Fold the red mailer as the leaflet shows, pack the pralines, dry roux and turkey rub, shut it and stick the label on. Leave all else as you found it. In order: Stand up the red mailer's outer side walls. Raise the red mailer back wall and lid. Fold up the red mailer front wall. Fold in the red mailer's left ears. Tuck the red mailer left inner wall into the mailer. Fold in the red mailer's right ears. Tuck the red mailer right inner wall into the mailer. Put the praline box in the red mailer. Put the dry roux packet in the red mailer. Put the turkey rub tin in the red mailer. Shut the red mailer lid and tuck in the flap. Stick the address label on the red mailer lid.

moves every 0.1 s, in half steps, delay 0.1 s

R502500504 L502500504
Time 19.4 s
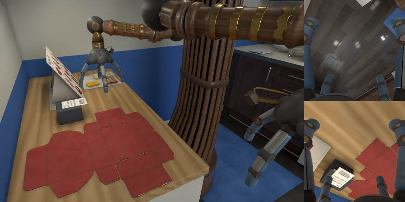C527 R434593487500600500538500408196t500390679i609500679m500609679r391500679e538530520 L578577329500600500463500593195t500610679i610500679m500390679r390500679e511502407

L502500504t500491504i495500502m500505502r505500502
Lt500455512i483498507m500517507r517499507
Lt500417508i445496512m499555512r555498512
Lt500393487i434495509m499566509r566497509
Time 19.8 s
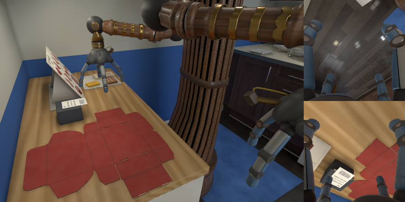C527 R434593487500600500538500407196t500390679i609500679m500609679r391500679e537530520 L578577329500600500463500593160t500581689i599499683m500401683r401500683e511502407

Lt500411472i439497502m499562502r561497502
Lt500450475i466499498m500534498r534498498
Lt500482488i486500499m500514499r514499499
Lt500490492m500503500
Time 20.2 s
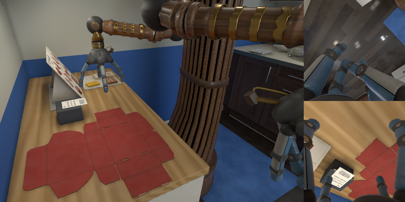C527 R434593487500600500538500407196t500390679i609500679m500609679r391500679e537530520 L578577329500600500463500593000t500478665i534495689m499467689r467496689e511502407

Lr501500500
Rt500509504i495500502m500495502r505500502 Lt500494495m500501500
Rt500544512i477502509m500477509r523501509 Lt500495495
Rt500583508i450504512m499450512r550502512
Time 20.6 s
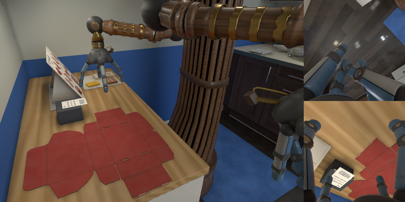C527 R434593487500600500538500407191t500397682i607500680m500607680r393500680e537530520 L578577329500600500463500593000t500474663i532495690m499464691r468496690e511502407

Rt500607487i440505509m499440509r560503509 Lm500501500
Rt500590471i446503502m499445502r555503502 Lt500497498m500501500
Rt500550475i468502499m500468499r532502499 Lt500499499
Rt500518488 Lt500498498m500502499
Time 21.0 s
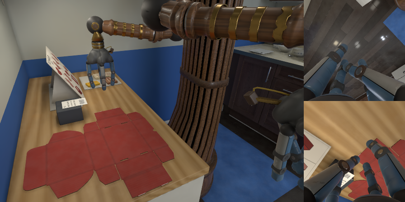C527 R434593487500600500538500407008t500515670i543505691m499543691r457503691e537530520 L578577329500600500463500593000t500474662i532495690m499461691r468496690e511502407

Rt500508494i492500499m500493499r507500499 Lt500496497
Rt500507494 Lt500498498m500504499
Rt500505496 Lt500498498 B499502500
Lt500497497 B497506501
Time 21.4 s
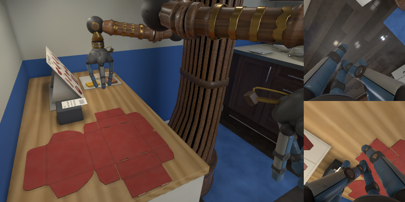C527 R434593487500600500538500407000t500526662i532505690m499535690r467504690e537530520 L578577329500600500463500593000t500476664i532495690m499462691r468496690e511502407

Rt500504497 Lt500495495m500503498 B493512502
Lt500496495 B490518503
Lt500496495m500501498 B487524504
Lt500495494m500501499 B484530505
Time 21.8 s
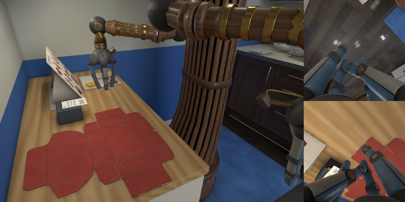C527 R440593482500600500539500408000t500527661i532505690m499535690r467504690e542530516 L585577325501600500462500592000t500474661i532495690m499465690r468496690e517502403

Rt500502498 Lt500499499m500500499 B481535506
Rt500503497 B479538506
Lt500499500m500501500 B477541507
Rt500503497 Lm500501500 B476544507
